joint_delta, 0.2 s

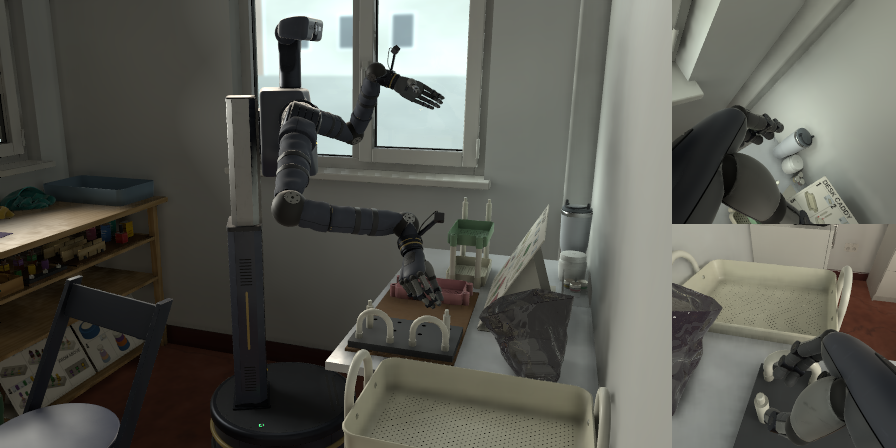R joints -20 53 7 100 3 -84 145, 376 -638 124, 48 -30 -82, -54 -84 0, 31, tips 14 24 124, 24 70 125, 7 70 125, -10 40 66, -22 39 60. L joints 63 39 -25 125 54 -87 121, 539 115 584, 38 -86 -33, -85 -47 25, 96, tips 15 12 123, 21 -106 124, 4 -106 125, -13 -107 122, -28 -104 102. Torso joints 765. Base. Camera -30 -2039 690, 11 96 -25, 99 -11 0

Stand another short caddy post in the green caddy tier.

R557477448420471545504499t500500500m499499500r500500500l500500500 L499501501501500500500500 B500500500
